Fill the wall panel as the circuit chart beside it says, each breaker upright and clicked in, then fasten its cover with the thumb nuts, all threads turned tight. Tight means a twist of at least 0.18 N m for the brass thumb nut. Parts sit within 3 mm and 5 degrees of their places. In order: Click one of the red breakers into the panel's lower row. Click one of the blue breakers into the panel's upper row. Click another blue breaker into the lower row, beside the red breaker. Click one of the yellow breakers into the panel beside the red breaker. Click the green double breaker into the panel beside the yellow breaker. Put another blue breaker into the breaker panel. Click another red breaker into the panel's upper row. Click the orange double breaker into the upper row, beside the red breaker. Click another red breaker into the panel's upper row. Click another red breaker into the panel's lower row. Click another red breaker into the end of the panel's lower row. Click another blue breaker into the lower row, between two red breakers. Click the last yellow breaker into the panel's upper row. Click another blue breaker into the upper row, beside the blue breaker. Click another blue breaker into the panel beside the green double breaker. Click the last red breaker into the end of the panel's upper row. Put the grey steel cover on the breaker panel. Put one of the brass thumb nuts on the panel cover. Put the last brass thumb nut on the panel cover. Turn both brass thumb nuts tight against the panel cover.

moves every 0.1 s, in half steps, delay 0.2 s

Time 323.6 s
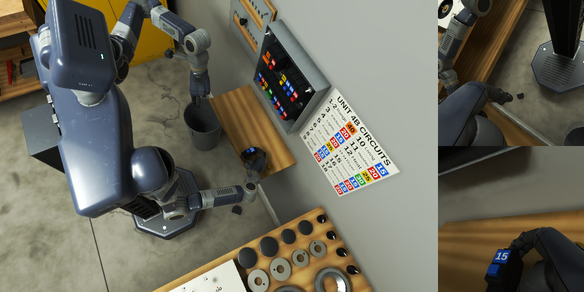C567 R547774359466557575591500541068t514505624i522588625m505588625r490543556l478542551e466737291 L486711403505592539503461592096t515513623i524399626m506394625r490460566l478461560e437657464

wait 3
Rt504554485i498473497m499474494
Rt501520499i499491500m500491499
R497502499t500499500i500501500m500501500
Rt500498500i500502500m500502500
Rt499497499i500503500m500503500
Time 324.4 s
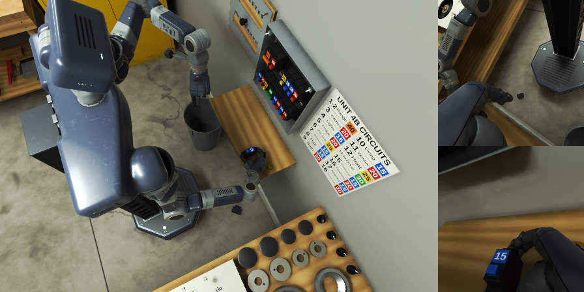C567 R547774359466557574591500541069t515504624i524588626m507588625r490543556l478542551e466737291 L486711403505592539503461592096t515513623i524399626m506394625r490460566l478461560e437657464

Rt499497499i500504500m500504500
Rt499489499i500512500m500511500r500498504l501498503
Rt500485499i500513499m499515500r500499504l500499503
Rt500488499i500511498r500498507l501498506
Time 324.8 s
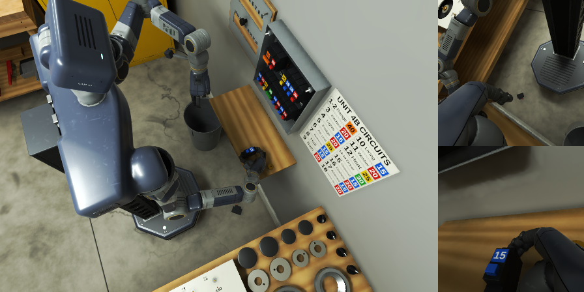C567 R547774359466557574591500541078t515500623i524592626m507592625r490543556l478542551e466737291 L486711403504592539503461592096t515513623i524399626m506394625r490460566l478461560e437657464

Rt501495500l500499503
Rr500500504l501498504
Rr500500502l501499503
Rt500501501r500500502
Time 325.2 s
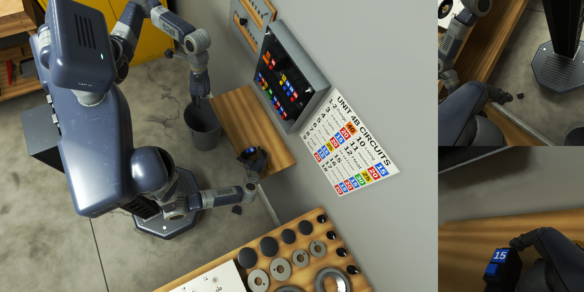C567 R547774359466557574591500541096t515486622i524603625m506606625r490540563l478540556e466737291 L486711403505592539503461592096t515513623i524399626m506394625r490460566l478461560e437657464

Ri500503499r500500502
R498496501r500500502l500500501
hold
R497498499
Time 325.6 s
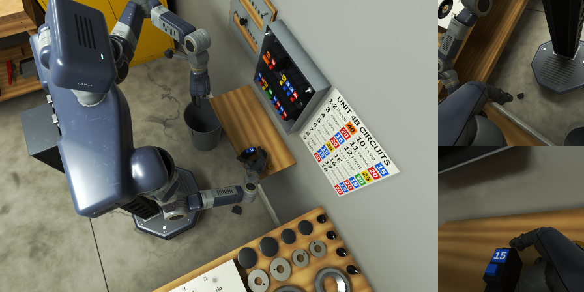C567 R547774359466557575591500541096t515488623i524603625m506606625r490541565l479539559e466737291 L486711403505592539503461592096t515513623i524399626m506394625r490460566l478461560e437657464

hold
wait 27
R498498501495500498500t500505502i500497501m500499500 L491500505
R498498501490500495500t500513503i500496501m500496500r500500499l500500499 L485500512
R496494501482498491500t500504502m500497500r500499500l500501500 L476498521
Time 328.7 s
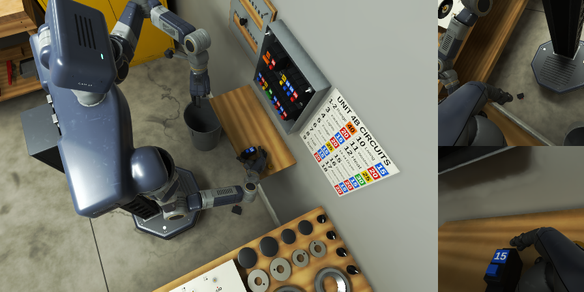C567 R547774359466557574591500541096t515487623i524605625m506606625r490541566l479539559e466737291 L486711403505592539503461592096t515513623i524399626m506394625r490460566l478461560e437657464

R495492504476498487500t500509502i500498501m500497501r500500499 L466498529e450504513
R495492504472500486500t500517502i500495501m500492501r500500497l501501498 L457500536e435502514
R495494504470500487500t500527502i499491502m500487501 L457500540e430504512
R495494504469500485500m500489500r500500497 L457500540e431506507
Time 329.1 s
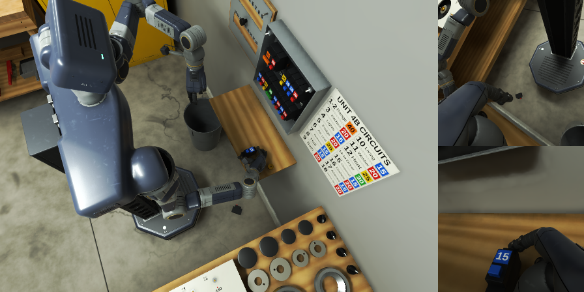C567 R547774359469569566591500542090t515495625i523598627m506603626r490540566l478539559e465738292 L482711408505592539503461592096t515513623i524399626m506394625r490460566l478461560e430658466

R495494504471498485500t500484497i500505498m500505499r500500502l500500502 L456498539
R497494503472498486500t500480496m500509499r500500502l500500502 L456498539
R497494503470500487500t500479496i500505498m500509499 L456500539500500500500
R495494504469500485500t500491498m500503500r500500501l500499501 L460500537
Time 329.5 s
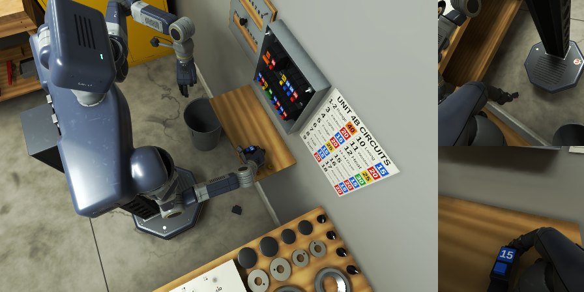C567 R546773360478585549590500543076t515505627i523598627m506594626r490540563l479540557e463738293 L472711417505592539503461592096t515513623i524399626m506394625r490460566l478461560e414660467

R495494504469498485500t500502501i500504499r500500501 L464500531e444502490
R497496503469498485500i501503499m500499500e521498488 L472498522
R497496503471500485500t500505501 L483498512
R497498503472500486500 L493498505
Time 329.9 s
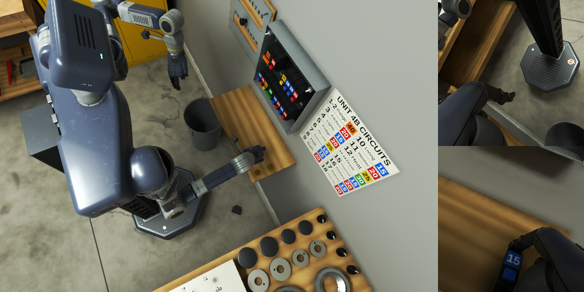C567 R546772360487595528590500543096t515488623i523599626m506602626r490540566l479539560e465737292 L463711425505592539503461592096t515513623i524399626m506394625r490460566l478461560e399662466

R497496503475498488500
R498498501480500490500 L499500498
R498498501487500494500
R497498499492500496500
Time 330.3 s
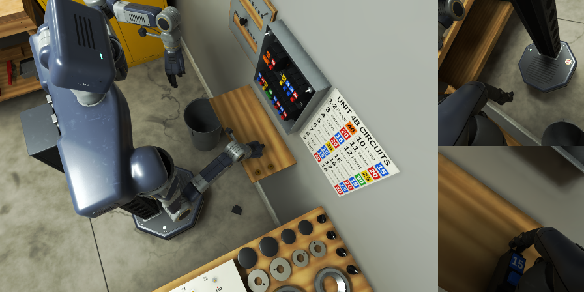C567 R546772360497600507590500544094t515493624i524601626m506601626r490540566l478539560e470737291 L461711428505592539503461592096t515513623i524399626m506394625r490460566l478461560e395662465

R497498497497500499500
hold
hold
R499500498
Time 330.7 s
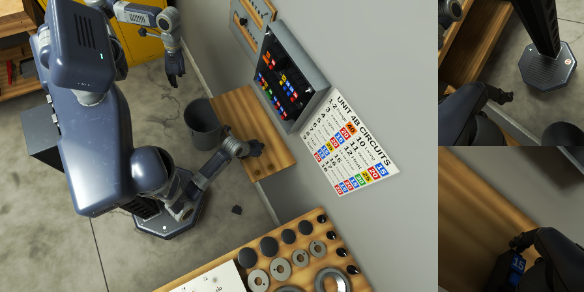C567 R546772360501600500590500544094t515493624i524601626m506601626r490540566l478539560e472737290 L461711428505592539503461592096t515513623i524399626m506394625r490460566l478461560e396662465

Re518496485
Re533492472
Re541486467
R499498498e546482463
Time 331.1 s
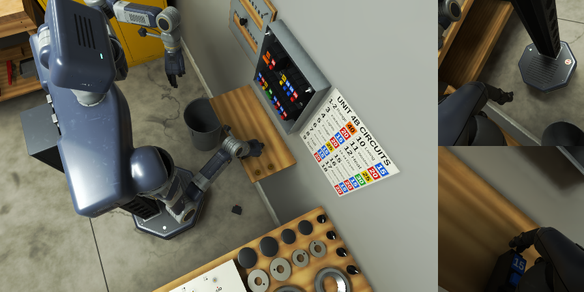C567 R546772361500600500590500544094t515493624i524601626m506601626r490540566l479539560e473737289 L461711428505592539503461592096t515513623i524399626m506394625r490460566l478461560e396662465

Re554478460
Re558472461
Re563466461
Re566460464
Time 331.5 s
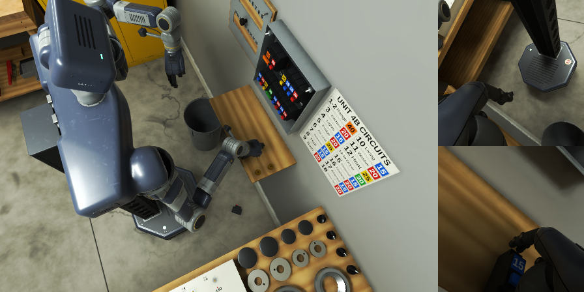C567 R546772360500600500590500544094t515493624i524601626m506601626r490540566l479539560e483733281 L461711427505592539503461592096t515513623i524399626m506394625r490460566l478461560e396662465

Re568456470
Re567452474
Re566450481
Re543462489
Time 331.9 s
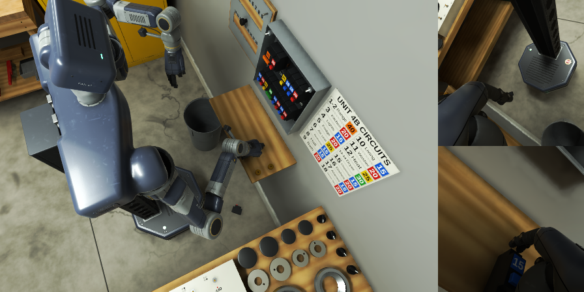C567 R546772360501600500590500544094t515493624i524601626m506601626r490540566l479539560e497725273 L461711427505592539503461592096t515513623i524399626m506394625r490460566l478461560e396662465

hold
R497500499
hold
hold
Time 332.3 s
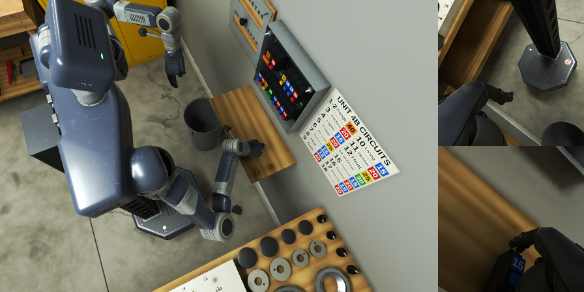C567 R546772360500600500590500544094t515493624i524601626m506601626r490540566l479539560e506717271 L461711427505592539503461592096t515513623i524399626m506394625r490460566l478461560e396662465

R499498498500498500500t500505501i500497500m500497500
R499500498500496500500t500513501i500489500m500489500
Rt500513500i500489500m500489500
Rt500510500i500490500m500489500
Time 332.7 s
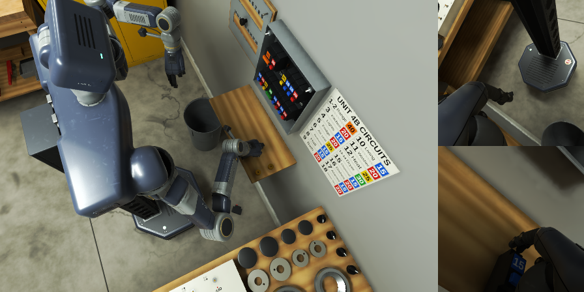C567 R546772360500600500589500545090t515495624i524599626m506600626r490540566l479539560e506717271 L461711427505592539503461592096t515513623i524399626m506394625r490460566l478461560e396662465

Rt500502500i499500500m500499500
Rt501528499i499488501m500488499r500500498l500501498
Rt504554488i498475499m499476495r500500497l501500497
Rt506564479i498467496m499469492
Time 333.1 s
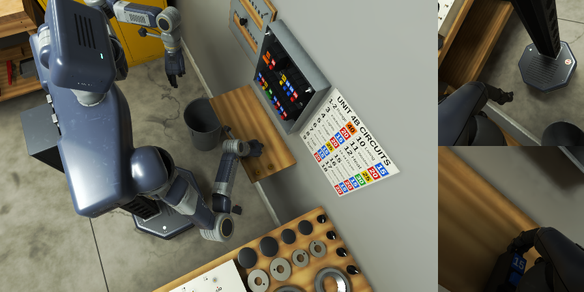C567 R546772360500600500589500545073t515503625i524591626m506591626r490540566l478539560e506717270 L461711427505592539503461592096t515513623i524399626m506394625r490460566l478461560e396662465

R497496499i498466496m499468492r500500497l501501497
R497486499502500495500t506562475i498463494m500465490r500500497l501501497
R497472499506500487500
R494456496510500480500t506562475r500500497l500500498
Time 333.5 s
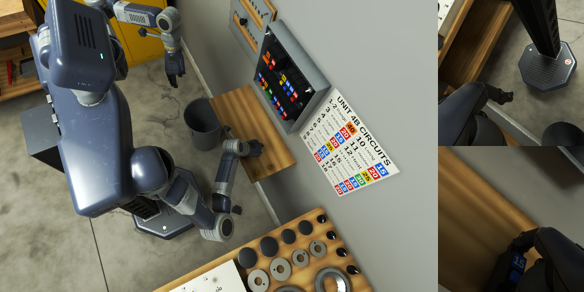C567 R546771360501600500589499545068t515508625i524591626m506591625r490540562l479540556e506717270 L461711427505592539503461592096t515513623i524399626m506394625r490460566l478461560e396662465

R492442496514500472500i497465494m498466491l500500498e476506472
R493436498517500469500e472506474
R494436502518500466500t508564475m498467491r500501498l500501498e469510479
R492432513518500466500e472514493
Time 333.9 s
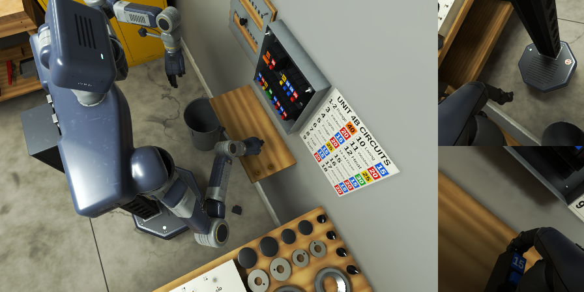C567 R545761360518598509587480544068t514506625i524589626m507589625r490540559l479540553e501718266 L461711427505592539503461592096t515513623i524399626m506394625r490460566l478461560e395662465

R491428524516500467500e479518507
R492426532515502465500r500501499l500501499e484520520
R492426537515502465500
R492426539516500467500
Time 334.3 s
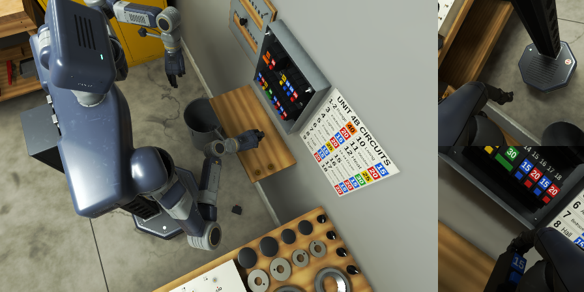C567 R545745365542588521579453540068t515506625i524589626m506589625r490541557l478541552e495721264 L461711427505592539503461592096t515513623i524399626m506394625r490460566l478461560e396662465

R492426539518500466500r499501499
R492426539517502464500
R494424538517502464500
R492426539517500464500e505512539
